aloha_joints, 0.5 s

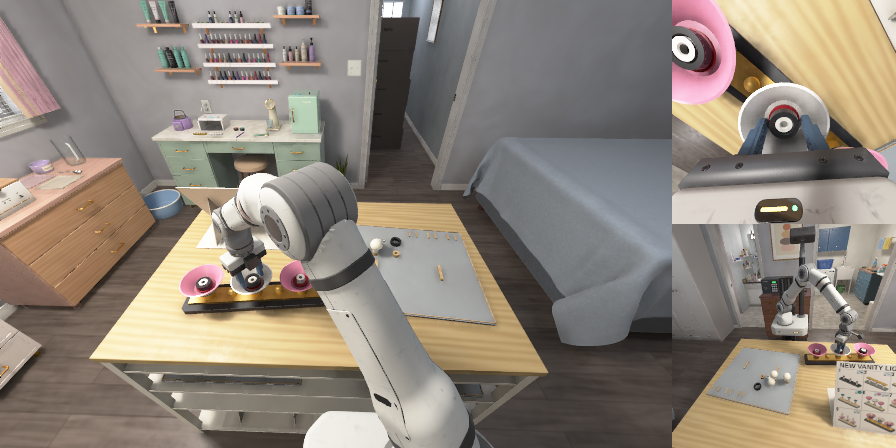R joints -45 38 90 0 53 -6, 477 419 920, 0 -1 -100, 78 -63 1, 49. Torso joints 471. Base. Camera 9 153 1514, 78 2 -63, 3 -100 0
[-0.791, 0.655, 1.562, -0.009, 0.926, -0.100, 0.45, 0.471, 0.000, 0.000, 0.000]

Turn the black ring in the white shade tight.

[-0.789, 0.656, 1.560, -0.005, 0.927, -1.228, 0.45, 0.471, 0.000, 0.000, 0.000]
